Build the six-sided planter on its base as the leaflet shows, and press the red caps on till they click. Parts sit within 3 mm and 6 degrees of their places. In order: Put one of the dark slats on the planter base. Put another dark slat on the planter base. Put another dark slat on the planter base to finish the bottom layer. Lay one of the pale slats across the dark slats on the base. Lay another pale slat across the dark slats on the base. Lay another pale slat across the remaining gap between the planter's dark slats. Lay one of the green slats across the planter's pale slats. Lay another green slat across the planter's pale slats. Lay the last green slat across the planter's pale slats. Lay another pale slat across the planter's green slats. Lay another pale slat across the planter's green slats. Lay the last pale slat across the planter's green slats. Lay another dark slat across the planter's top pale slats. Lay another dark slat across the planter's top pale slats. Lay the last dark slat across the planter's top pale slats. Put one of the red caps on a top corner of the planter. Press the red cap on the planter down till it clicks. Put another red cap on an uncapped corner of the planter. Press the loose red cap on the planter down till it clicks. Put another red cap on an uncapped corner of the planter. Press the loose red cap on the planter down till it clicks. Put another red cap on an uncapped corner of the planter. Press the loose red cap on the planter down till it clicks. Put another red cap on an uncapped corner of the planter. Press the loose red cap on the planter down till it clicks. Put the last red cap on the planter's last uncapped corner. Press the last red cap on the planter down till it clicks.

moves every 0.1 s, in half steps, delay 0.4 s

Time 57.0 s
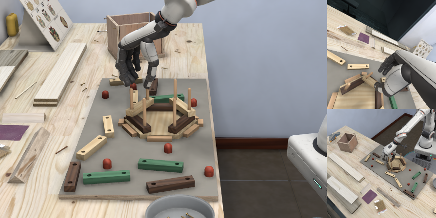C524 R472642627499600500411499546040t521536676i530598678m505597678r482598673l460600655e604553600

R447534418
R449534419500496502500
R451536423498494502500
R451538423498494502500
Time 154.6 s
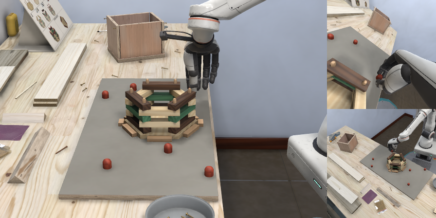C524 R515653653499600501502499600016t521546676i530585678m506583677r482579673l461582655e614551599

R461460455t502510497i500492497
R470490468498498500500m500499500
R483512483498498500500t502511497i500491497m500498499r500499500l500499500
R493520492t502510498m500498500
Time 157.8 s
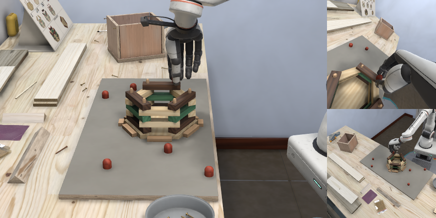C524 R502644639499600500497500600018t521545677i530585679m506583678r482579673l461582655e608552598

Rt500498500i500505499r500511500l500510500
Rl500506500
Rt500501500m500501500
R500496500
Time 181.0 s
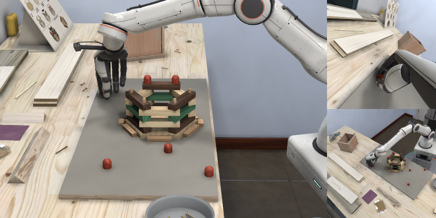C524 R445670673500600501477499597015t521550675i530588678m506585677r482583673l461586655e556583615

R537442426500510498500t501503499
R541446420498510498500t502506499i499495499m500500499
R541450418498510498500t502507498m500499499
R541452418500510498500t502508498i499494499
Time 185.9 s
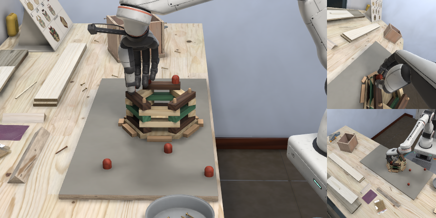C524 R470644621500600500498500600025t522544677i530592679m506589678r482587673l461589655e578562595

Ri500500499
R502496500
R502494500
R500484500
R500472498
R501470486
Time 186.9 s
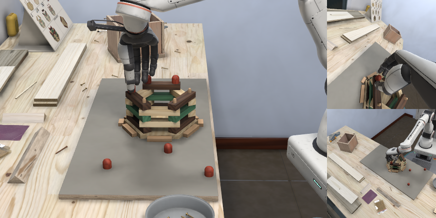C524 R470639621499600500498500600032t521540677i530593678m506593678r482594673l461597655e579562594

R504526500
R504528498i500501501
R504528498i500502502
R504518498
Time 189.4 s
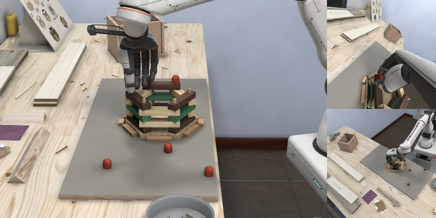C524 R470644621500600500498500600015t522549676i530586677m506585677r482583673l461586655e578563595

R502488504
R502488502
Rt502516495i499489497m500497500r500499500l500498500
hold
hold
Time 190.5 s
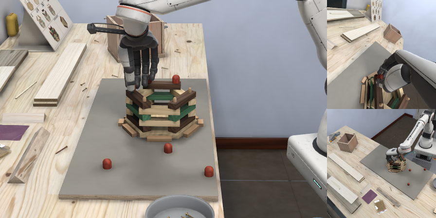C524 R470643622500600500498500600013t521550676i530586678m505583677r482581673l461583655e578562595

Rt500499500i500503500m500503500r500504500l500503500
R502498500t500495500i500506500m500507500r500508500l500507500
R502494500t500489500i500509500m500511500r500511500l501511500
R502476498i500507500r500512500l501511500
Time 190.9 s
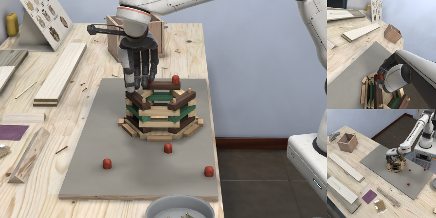C524 R470644622499600500498500600017t521547676i530587678m505584677r482582673l461585655e578562595

R501458492500498500500t500494500l500508500
R494456464500496500500t500499500
R486466431500492500500
R482490407500490500500
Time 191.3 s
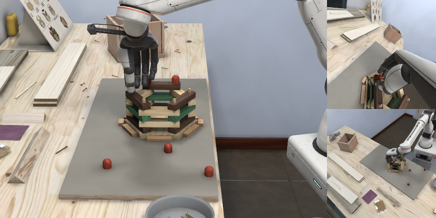C524 R470642622499600500498500600038t521537676i530597678m505595678r482594673l461596655e578562595

R480512399500490500500
R479530396500492500500
R478538400500490500500
R480544405498490500500
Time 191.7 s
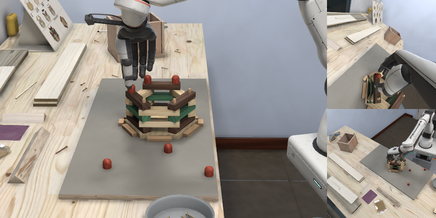C524 R467635608499600501493499600040t521536676i530598678m505597678r482598673l461600655e577563591

R482548405498490500500
R482550407498490500500
R482552411498492502500
R483550423498494502500
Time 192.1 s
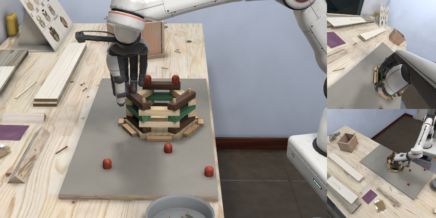C524 R463642589500600502487498599040t521536676i530598678m505597678r482598673l461600655e571568582

R486548435498494502500
R491540453
R494532472498496502500
R497520490
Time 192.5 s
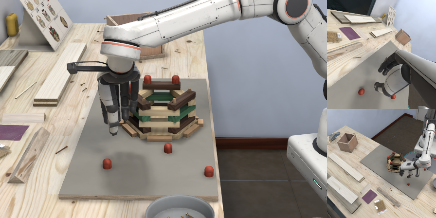C524 R459653568500600502481498598040t521536676i530598678m505597678r482598673l461600655e565576574

R500512500498500500500
R502504502
R502502502
hold
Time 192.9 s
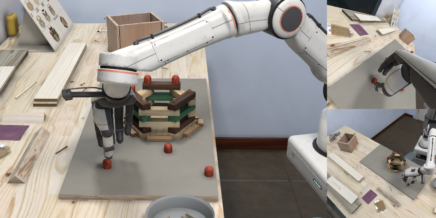C524 R456662559499600502477498597040t521536676i530598678m505597678r482598673l461600655e562580570

hold
hold
hold
hold
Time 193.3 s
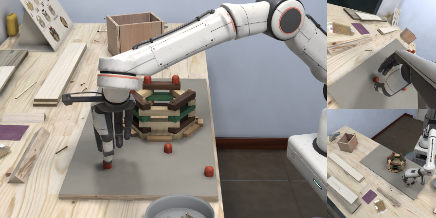C524 R456663559500600501478499597040t521536676i530598678m505597678r482598673l461600655e562580570

R502498504
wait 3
R502518502498500500500t500506500i500494500m500495500r500494500l500494500
R504536502t500511500i500488500m500489500r500489500l500489500
R504536502t500511500i500487500m500489500r500488500l500488500
R502522500t500502500i500498500m501500500r500494500l500495500
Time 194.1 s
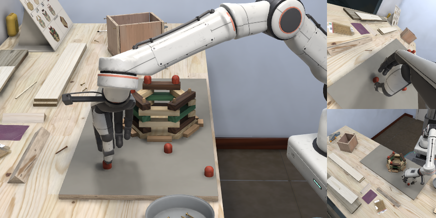C524 R456663559500600501478499597040t521536676i530598678m505597678r482598673l461600655e562580570

R502510500t501506499i499497499m501499500r500497500l500497500
R502504502t501510497i499495498m500498499r500496500l500497500
R502502502t501512497i500493498
Ri500493498m500497499l500497500
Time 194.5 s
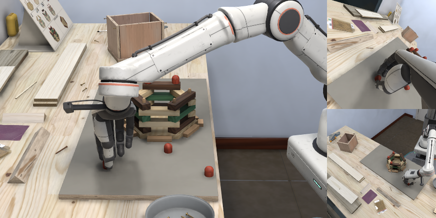C524 R457670559500600500478500597018t521546677i530586678m505586678r482586673l461589655e561581570

hold
Ri499493498r500499500
hold
R502498500i499492498
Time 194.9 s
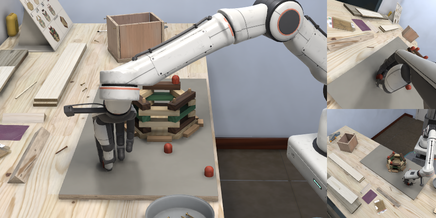C524 R457671559499600500478500597015t521549676i530586678m506585677r482582673l461585655e561581570

R502482502
R505462508
R518442531
R530436556
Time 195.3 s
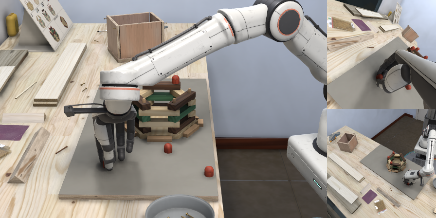C524 R457671559499600500478500597014t520549676i530586678m506584677r482581673l461584655e561581570

R539436573500502500500
R543440577
R543442577500502500500
R543442579
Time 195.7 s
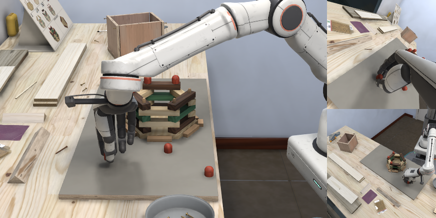C524 R459662564499600500478500597014t520549676i530586678m506584677r482581673l461584655e566574574

R545444581502502498500
R545448579
R541456575502502498500
R534466564
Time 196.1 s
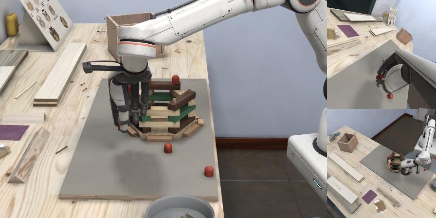C524 R468649580498600499479500598014t520549676i530586678m506584677r482581673l461584655e579563583

R527482550
R518496531t503509498m500499500r500499500l500499500
R509506517
R504510506
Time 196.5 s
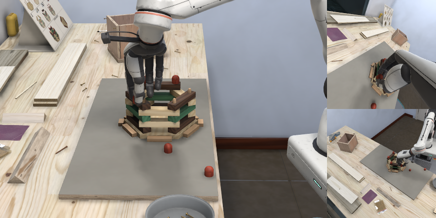C524 R477639597499600499479500598014t520549676i530586678m506584677r482581673l461584655e590557590

R502508500t502510497i500490497m500499500
R502504498
R502502500
R502500500500502500500
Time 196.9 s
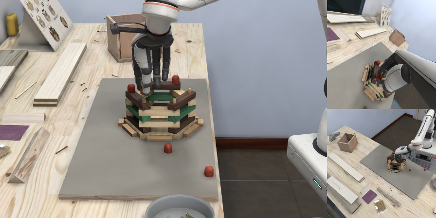C524 R480638603499600500480500598014t521549676i530586678m506583677r482580673l461583655e592556591

hold
hold
hold
R500502500
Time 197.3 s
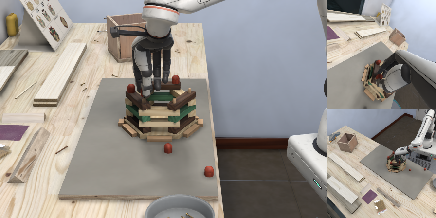C524 R480640603500600500480500598014t521549676i530586678m506583677r482580673l461583655e592556591

R500504500500498502500
R500504500
R502506500
R502510500
R502512500
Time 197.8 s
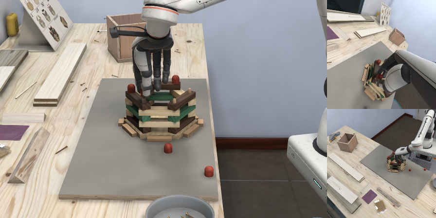C524 R480640603499600500480500598014t521549676i530586678m506583677r482580673l461583655e592556591

R502510502
R502508502
R502504502
R502502500t503509498
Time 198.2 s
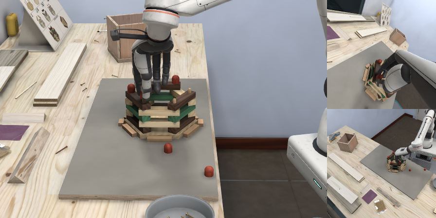C524 R480642603499600500480499598014t521549676i530586678m506583677r482580673l461583655e592556591

hold
hold
Rt502507498i499493498
Rt500502499i500498499
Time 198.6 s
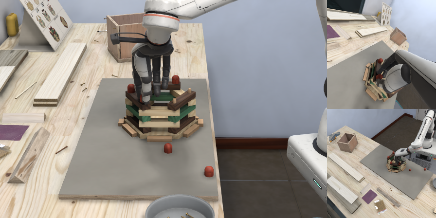C524 R480644603499600500480500598014t521549676i530586678m506583677r482580673l461583655e591556591

Rt500499500i500501500m500501500r500501500l500501500
Rt500499500i500501500m500502500r500502500l500502500
Rt500498500i500502500m500503500r500503500l500503500
Rt500498500i500502500m500503500r500503500l500503500
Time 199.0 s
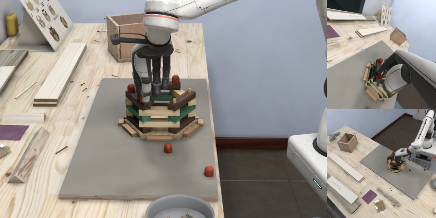C524 R480644603499600500480499598014t522549676i530586678m506583677r482580673l461583655e591556591

Rt500495500i500505500m500506500r500507500l500507500
Rt500494500m500507501r500511500l501510500
Rl500509500
hold
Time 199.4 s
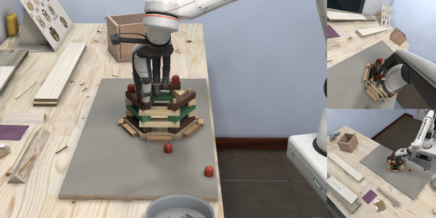C524 R480644603499600500480500598019t521546676i530588678m506585677r482583673l461585655e591556591

hold
R502496502m500501500
R502490500
R500478498
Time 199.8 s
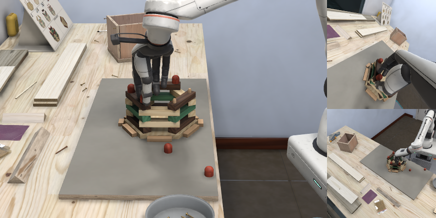C524 R480644603499600500480500598031t521540676i530593678m506592678r482593673l461596655e591556591

R500468494
R503472478
R508484464
R508502474
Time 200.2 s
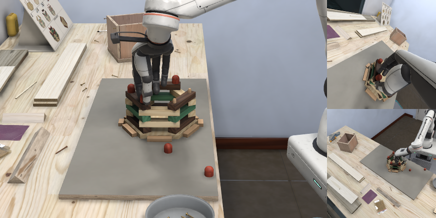C524 R480641602499600500480499598031t521540676i530593678m506593678r482594673l461597655e592556591

R503516492
R502524502
R504530500
R504530498i499501500
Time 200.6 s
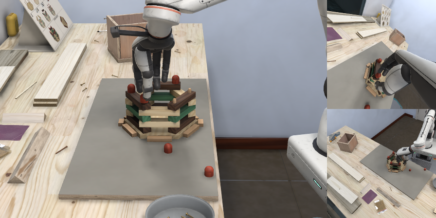C524 R481638597498600501480499598032t521540676i530593678m506593678r482594673l461597655e592556590

R504526498i499502501
R506510498
R506496502m500501501
R501496518
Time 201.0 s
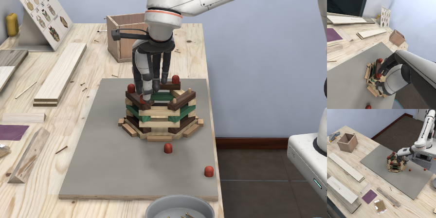C524 R480639597497600502480497598031t521540676i530592677m506593677r482594673l461597655e592556590

R498500534
R496514532
R499526520i500499500
R499526510
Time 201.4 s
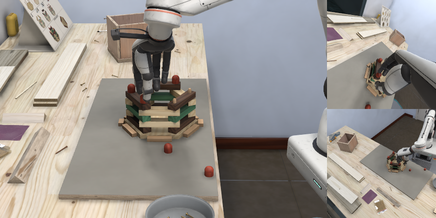C524 R480639598498600501480499598032t521540676i530594678m506594678r482594673l461597655e592556590

R502518504
R502508500
hold
hold
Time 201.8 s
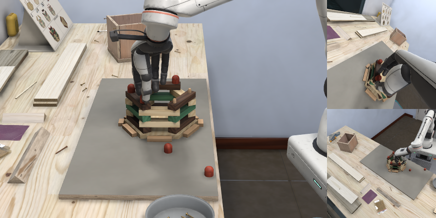C524 R480643603499600500480500598032t521540676i529593678m506594678r482594673l461597655e591557591

hold
Rt500504501i500493500m500494500r500494500l500494500
R502502500t500510501m500489500r500489500
Ri500493499m500495500r500495500l500494500
Ri500494499m500495499r500495500l500494500
